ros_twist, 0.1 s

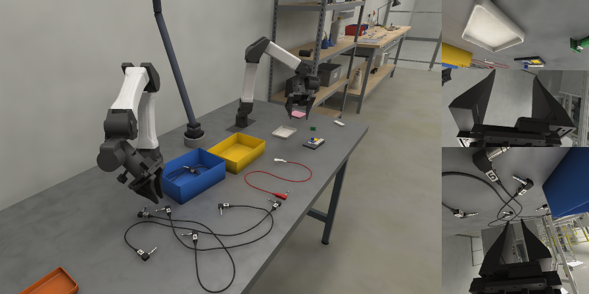R 256 -438 931, 65 24 -72, -26 96 8, 22. L 334 390 933, 44 -64 -62, 81 59 -3, 75. Camera 826 -844 1474, -55 69 -48, 79 62 -1

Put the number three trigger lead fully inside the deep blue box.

right_twist: {linear: {x: 0.059, y: -0.041, z: -0.075}, angular: {x: -0.18, y: -0.16, z: 0.06}}
right_gripper: {position: 0.022}
left_twist: {linear: {x: 0.000, y: 0.000, z: 0.000}, angular: {x: 0.00, y: 0.00, z: 0.00}}
left_gripper: {position: 0.075}
